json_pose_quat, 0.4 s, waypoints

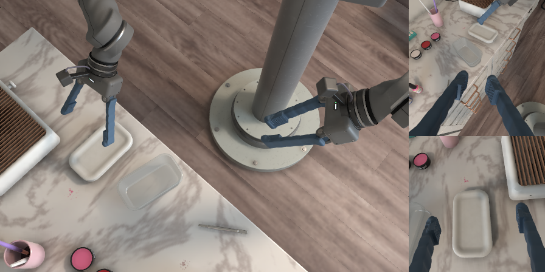R 517 -478 927, 58 -22 -79, -41 -91 -4, 124. L 500 -54 1102, 15 -73 -66, -98 -2 -21, 30. Camera 794 -124 1818, -33 -7 -94, -23 97 1
{"right": {"position": [0.517, -0.478, 0.927], "rotation": [0.050, 0.923, -0.203, 0.323], "gripper": 0.124}, "left": {"position": [0.500, -0.054, 1.102], "rotation": [0.212, 0.620, -0.669, 0.352], "gripper": 0.030}}

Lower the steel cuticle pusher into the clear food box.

{"right": {"position": [0.542, -0.466, 0.875], "rotation": [0.065, 0.936, -0.239, 0.251]}, "left": {"position": [0.551, -0.063, 1.027], "rotation": [0.207, 0.650, -0.664, 0.306]}}
